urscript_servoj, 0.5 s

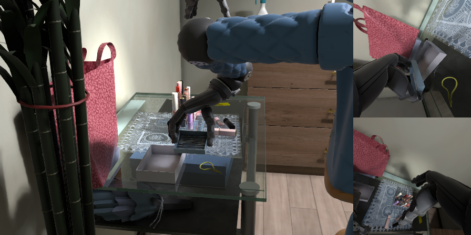R joints 112 35 -80 107 -108 93 -110, 539 -128 388, 0 0 -100, 100 0 0, 96, tips 17 -13 122, 29 106 124, 6 107 125, -18 107 121. L joints 93 1 -114 90 57 -106 104, 491 71 95, -12 48 -87, -94 -34 -6, 74, tips 16 -1 124, 28 -94 125, 6 -90 125, -16 -87 121. Torso joints 330. Camera 20 982 550, 46 -81 -36, -88 -48 -3
servoj([1.9490, 0.6186, -1.3886, 1.8713, -1.8770, 1.6198, -1.9247]) # right
rq_move(0) # right
set_thumb([0.017, -0.013, 0.122]) # right
set_index([0.029, 0.106, 0.124]) # right
set_middle([0.006, 0.107, 0.125]) # right
set_ring([-0.018, 0.107, 0.121]) # right
servoj([1.6154, 0.0128, -1.9872, 1.5741, 0.9994, -1.8585, 1.8125]) # left
rq_move(58) # left
set_thumb([0.016, -0.001, 0.124]) # left
set_index([0.028, -0.094, 0.125]) # left
set_middle([0.006, -0.090, 0.125]) # left
set_ring([-0.016, -0.087, 0.121]) # left
set_torso([0.330])

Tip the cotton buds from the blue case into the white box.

servoj([1.5883, -0.0051, -1.9579, 1.2755, 0.9231, -1.6524, 1.6174]) # left
rq_move(97) # left
set_thumb([0.017, -0.011, 0.124]) # left
set_index([0.027, -0.085, 0.126]) # left
set_ring([-0.016, -0.088, 0.121]) # left
